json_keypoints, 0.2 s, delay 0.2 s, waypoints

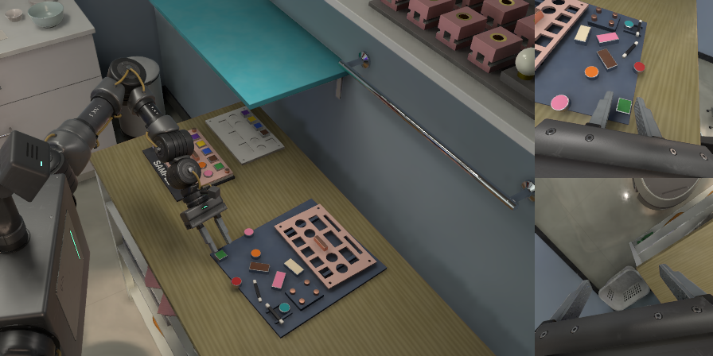R 417 -451 257, 0 0 -100, 0 100 0, 110. L 447 233 55, 37 -62 -69, -85 -52 0, 36. Base. Camera 421 -803 1289, 10 71 -69, 99 -14 0
{"right": {"points": [416.7, -451.1, 377.0, 416.6, -516.1, 257.0, 416.7, -386.1, 257.0]}, "left": {"points": [401.9, 308.4, 137.2, 423.1, 219.0, 55.0, 470.7, 247.9, 54.8]}, "base": [0.0, 0.0, 0.000]}

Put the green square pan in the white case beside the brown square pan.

{"right": {"points": [416.1, -450.9, 377.0, 416.1, -515.9, 257.0, 416.1, -385.9, 257.0]}, "left": {"points": [402.6, 303.8, 136.1, 419.9, 213.6, 54.0, 468.7, 240.4, 53.7]}, "base": [1.1, 0.0, 0.000]}
